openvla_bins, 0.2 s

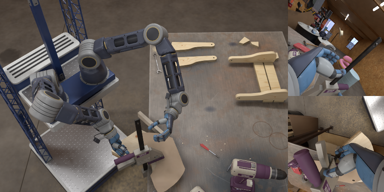R -82 278 1506, 75 60 -28, -10 52 85, 41, tips 12 3 105, 13 75 105, 5 36 62, -8 34 56. L 40 155 1376, -89 38 -25, -45 -69 56, 35, tips 12 -15 104, 18 -63 105, 3 -63 105, -10 -64 102. Camera 1460, -4 -62 -79

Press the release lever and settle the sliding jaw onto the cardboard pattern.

118 116 125 146 110 141 127 128 128 128 128 128 128 128 128 128 128 128 128 146 111 132 128 128 128 111 128 128 128 128 128 128 128 128 128 128 128 128
